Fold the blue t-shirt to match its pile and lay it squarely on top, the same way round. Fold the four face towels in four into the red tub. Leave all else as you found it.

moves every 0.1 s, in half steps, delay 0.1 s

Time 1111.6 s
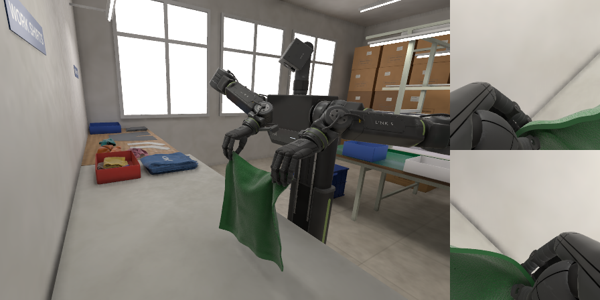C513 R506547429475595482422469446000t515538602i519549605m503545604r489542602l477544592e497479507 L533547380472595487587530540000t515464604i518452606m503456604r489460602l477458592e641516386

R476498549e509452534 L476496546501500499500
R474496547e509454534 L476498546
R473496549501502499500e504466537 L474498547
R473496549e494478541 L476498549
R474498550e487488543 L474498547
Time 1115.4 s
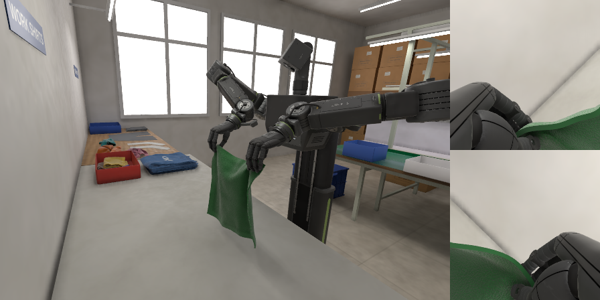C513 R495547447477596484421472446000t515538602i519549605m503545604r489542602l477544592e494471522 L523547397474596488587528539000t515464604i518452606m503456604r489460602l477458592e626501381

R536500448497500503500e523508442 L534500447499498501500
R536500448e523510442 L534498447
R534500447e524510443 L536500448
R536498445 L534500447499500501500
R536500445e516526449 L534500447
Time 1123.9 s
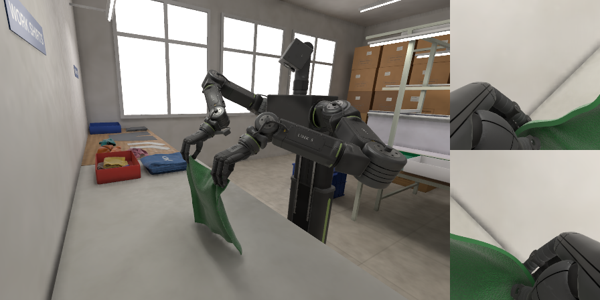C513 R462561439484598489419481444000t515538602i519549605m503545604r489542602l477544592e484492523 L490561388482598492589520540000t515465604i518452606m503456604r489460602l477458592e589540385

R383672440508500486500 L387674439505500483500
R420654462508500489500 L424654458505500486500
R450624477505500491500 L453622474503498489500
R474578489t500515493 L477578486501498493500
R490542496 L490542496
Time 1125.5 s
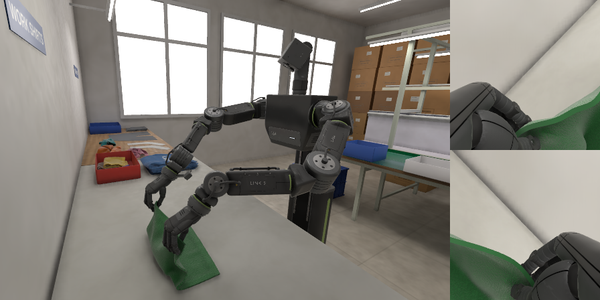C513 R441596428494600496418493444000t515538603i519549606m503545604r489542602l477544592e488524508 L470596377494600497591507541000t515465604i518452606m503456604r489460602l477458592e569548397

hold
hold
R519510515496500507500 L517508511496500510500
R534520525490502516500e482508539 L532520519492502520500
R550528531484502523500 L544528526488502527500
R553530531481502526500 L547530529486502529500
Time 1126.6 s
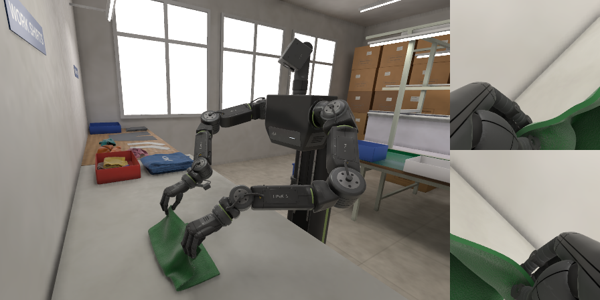C513 R452604435471594481422465448000t515538602i519549606m503545604r489542602l477544592e484533521 L480604383468594486586535537000t515464604i518452606m503456604r489460602l477458592e591562397

R536530520485500522500e510542510 L534530522489500523500
R534532519488500519500e513540504 L533532521491500521500
R530532518488500519500e514538500 L530532518492500520500
R527532515489500517500 L526532516492500520500
R523530514489500517500 L523530514493500519500
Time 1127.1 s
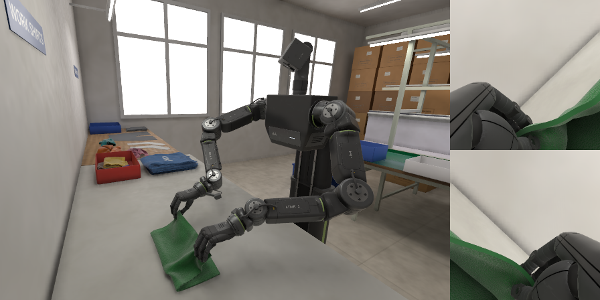C513 R459611438456585472429448453000t515538602i519549606m503545604r489542602l477544592e486541522 L487611386452585480579552533000t515464604i518452606m503456604r489460602l477458592e600572405

R517530511490500513500 L520530511493500516500
R514530511492500511500e520542502 L516530510493500513500
R510526507493500510500e520540505 L510528507495500509500
R509524505495500509500e520538505 L509524505496498507500
R504520504 L506520503497498506500
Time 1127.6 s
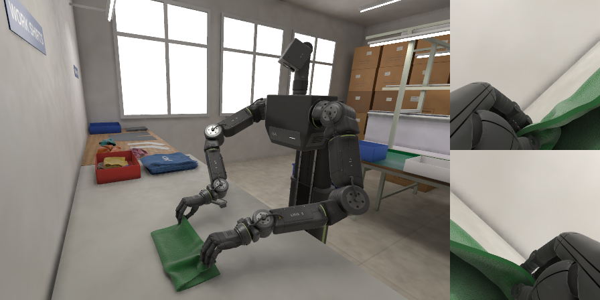C513 R462616439450580467433440456000t515538602i519549606m503545604r489542602l477544592e490549523 L489616388445580477574560531000t515464604i518452606m503456604r489460602l477458592e603580416

R501518501 L501518501
R497512500 L497514500
R496510499e508516500 L493510499
R494506500
R497502500 L497502500
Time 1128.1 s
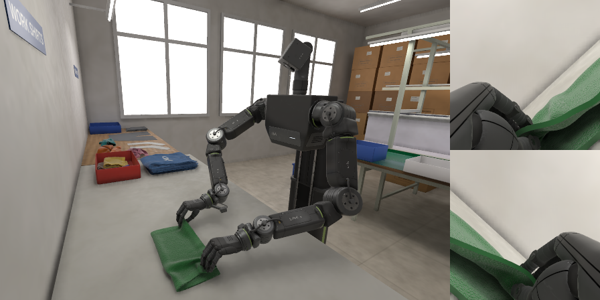C513 R461620439449579466434439457000t515538602i519549606m503545604r489542602l477544592e492552523 L489620387444579476572561531000t515464604i518452606m503456604r489460602l477458592e602582420

hold
hold
L501498501
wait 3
R500500500
hold
hold
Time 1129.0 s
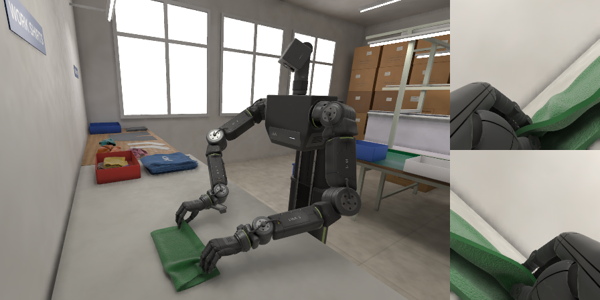C513 R461620439449579466434439457000t515538602i519549606m503545604r489542602l477544592e492553523 L489620387444579476572561531000t515464604i518452606m503456604r489460602l477458592e601582420

hold
R503482503503500497500 L504480501501500496500
R504464504505498491500 L509462503503500491500e514464436
R504450504507498490500 L511448503504498487500e517450419
R503446503507498487500 L511448503505498486500
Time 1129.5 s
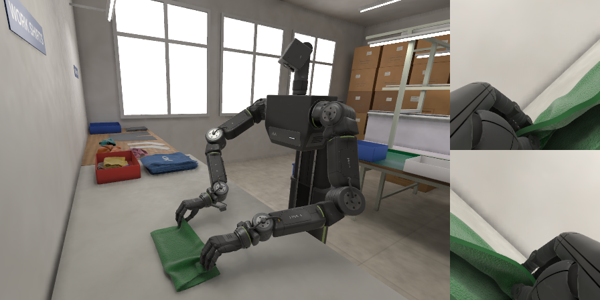C513 R461616439451581468432442455000t515538602i519549606m503545604r489542602l477544592e490549525 L489616387446581476574559532000t515464604i518452606m503456604r489460602l477458592e603578413

R503446500508498486500 L506448500508498483500
R497448500511498483500 L500450500510500481500
R494448497512500481500 L494450497511500480500
R487450496512500481500e479448502 L490452496509502479500
R487452493512500481500 L487452493509500479500
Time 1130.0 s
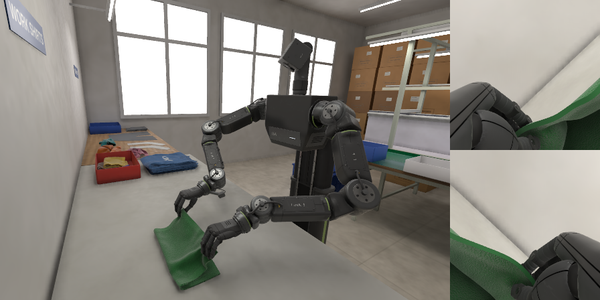C513 R460605439463589475426455450000t515538602i519549606m503545604r489542602l477544592e485540527 L489605387459589482582545536000t515464604i518452606m503456604r489460602l477458592e602567400

R484452493512500481500 L484452493509500479500
R483452492512500481500 L483450492508500480500
R480450492512500481500 L480450492508502480500
R477450489512500481500 L477450489508502480500
R476452488512500484500 L476452488510500481500
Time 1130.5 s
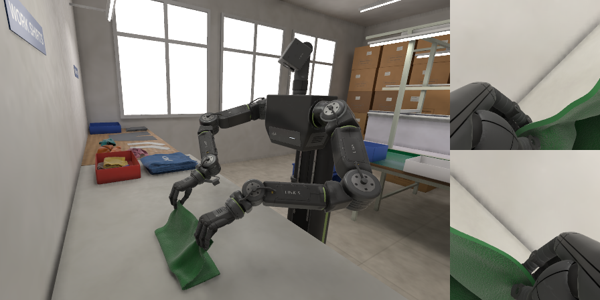C513 R457596437475595483421470447000t515538602i519549606m503545604r489542602l477544592e482531526 L485596385472595487587531538000t515464604i518452606m503456604r489460602l477458592e595558393

R481466490508500489500e497464486 L483464492507500487500
R490480496
hold
hold
hold
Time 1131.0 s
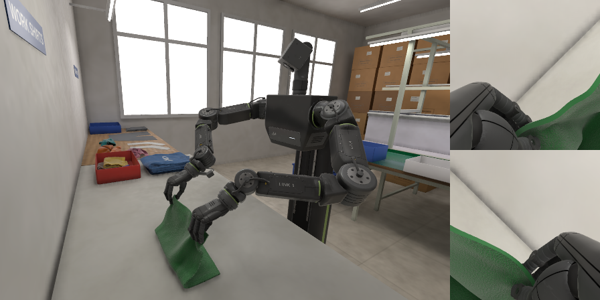C513 R455593436478597486420474446000t515538603i519549606m503545604r489542602l477544592e481526525 L484593384476597490588526539000t515464604i518452606m503456604r489460602l477458592e591555392

hold
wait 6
L500496503490498496500
L499494504481494490500
L499494507474492489500
L499494507473492488500
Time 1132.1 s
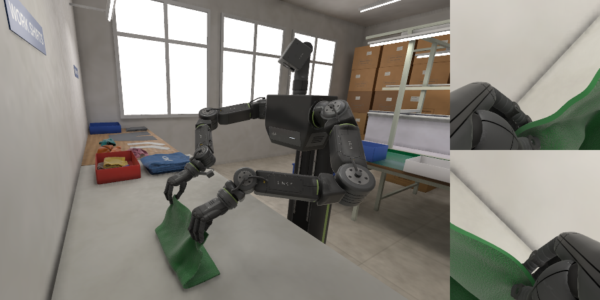C513 R455593436478597486420474446000t515538603i519549606m503545604r489542602l477544592e481526525 L484592384480596482588526539000t515464604i518452606m503456604r489460602l477458592e589555393

L499494507473492488500
L499492507471492486500e469498509
L499494507471492486500
L500494506470492488500
L500494506470492488500
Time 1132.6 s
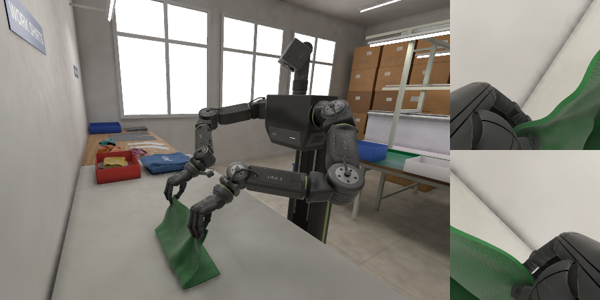C513 R455593436478597486420474446000t515538603i519549606m503545604r489542602l477544592e481526525 L484591384491591460588526539000t515464604i518452606m503456604r489460602l477458592e584556394

L500494506473492488500
L500494506480494492500
hold
hold
L501498501
